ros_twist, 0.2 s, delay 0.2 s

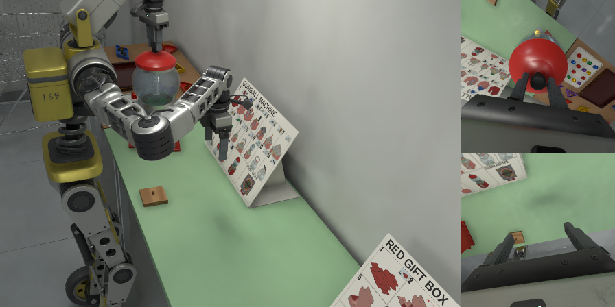R 341 -330 277, 0 0 -100, 0 -100 0, 102. L 303 176 396, 1 -1 -100, -32 95 -1, 38. Base. Camera -104 -1436 1024, 34 77 -54, 93 -38 5

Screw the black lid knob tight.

right_twist: {linear: {x: 0.000, y: 0.000, z: 0.000}, angular: {x: 0.00, y: 0.00, z: 0.00}}
right_gripper: {position: 0.102}
left_twist: {linear: {x: 0.000, y: 0.000, z: 0.000}, angular: {x: 0.00, y: 0.00, z: 0.04}}
left_gripper: {position: 0.038}
cmd_vel: {linear: {x: 0.000, y: 0.000}, angular: {z: 0.00}}
